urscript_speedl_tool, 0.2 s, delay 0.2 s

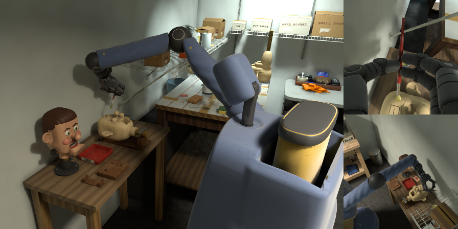R -325 570 1592, 12 72 68, 98 0 -18, 0, tips 0 -13 159, 15 10 160, -15 10 160. Base. Camera 813, 1 41 91, 100 -3 0

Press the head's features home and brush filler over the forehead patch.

speedl(in_tool([-0.074, -0.029, 0.004, 0.00, 0.00, 0.00]), a=5)
rq_move(255)
set_thumb([0.000, 0.000, 0.000])
set_index([0.000, 0.000, 0.000])
set_middle([0.000, 0.000, 0.000])
set_base([0.000, 0.000, 0.00])
